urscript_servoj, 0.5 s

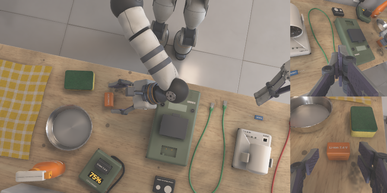R joints 128 -8 53 51 92 106 123, 528 -150 58, 16 -75 -64, -98 -21 0, 70. L joints 170 -10 -47 107 81 -81 99, 455 265 177, 59 -54 -60, -32 -84 44, 0. Torso joints 417. Camera 632 -33 990, -14 -3 -99, -21 98 0
servoj([2.2263, -0.1442, 0.9305, 0.8939, 1.6080, 1.8571, 2.1428]) # right
rq_move(106) # right
servoj([2.9646, -0.1799, -0.8248, 1.8718, 1.4162, -1.4107, 1.7248]) # left
rq_move(255) # left
set_torso([0.417])

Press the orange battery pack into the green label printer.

servoj([2.2087, -0.0722, 0.9126, 0.9882, 1.5874, 1.7973, 2.1852]) # right
